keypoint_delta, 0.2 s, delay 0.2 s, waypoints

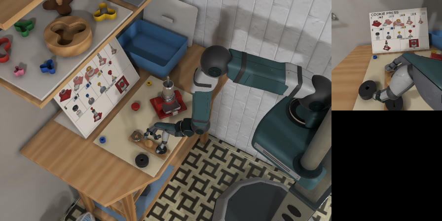R -70 1350 820, -57 70 -43, -60 -1 80, 47, tips 15 4 125, 15 89 125, 7 44 74. Base. Camera 1426, -1 81 59, 100 1 0

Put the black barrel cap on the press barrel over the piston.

R482520480505501499507502489t500500500i500500500m500500500 B500500500
